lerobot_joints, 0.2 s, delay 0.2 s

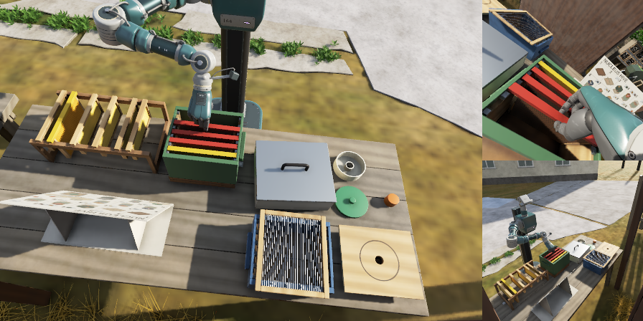R joints 92 40 -98 119 50 -78 85, 523 -50 195, 0 0 -100, 100 0 0, 5, tips 16 33 124, 16 61 126, 6 45 63, -10 43 56, -22 42 51. Torso joints 624. Base. Camera 1144 87 1052, -50 0 -87, -9 99 5
{"j1.pos": 91.6, "j2.pos": 40.3, "j3.pos": -98.0, "j4.pos": 118.8, "j5.pos": 50.1, "j6.pos": -78.0, "j7.pos": 85.1, "grip.pos": 5, "thumb_x.pos": 15.6, "thumb_y.pos": 32.9, "thumb_z.pos": 124.3, "index_x.pos": 15.7, "index_y.pos": 60.8, "index_z.pos": 125.5, "middle_x.pos": 6.4, "middle_y.pos": 45.1, "middle_z.pos": 63.0, "ring_x.pos": -10.1, "ring_y.pos": 43.3, "ring_z.pos": 55.8, "little_x.pos": -22.0, "little_y.pos": 41.9, "little_z.pos": 50.5, "t1.pos": 624.3, "forward.pos": 0.0, "left.pos": 0.0, "turn_left.pos": 0.0}

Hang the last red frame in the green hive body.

{"j1.pos": 91.2, "j2.pos": 40.2, "j3.pos": -98.1, "j4.pos": 118.5, "j5.pos": 49.8, "j6.pos": -77.6, "j7.pos": 85.0, "grip.pos": 0, "thumb_x.pos": 17.0, "thumb_y.pos": 45.9, "thumb_z.pos": 120.3, "index_x.pos": 17.6, "index_y.pos": 48.2, "index_z.pos": 121.5, "middle_x.pos": 6.4, "middle_y.pos": 44.6, "middle_z.pos": 63.2, "ring_x.pos": -10.2, "ring_y.pos": 43.6, "ring_z.pos": 55.7, "little_x.pos": -21.7, "little_y.pos": 41.9, "little_z.pos": 50.4, "t1.pos": 624.3, "forward.pos": 0.1, "left.pos": 0.0, "turn_left.pos": 0.0}
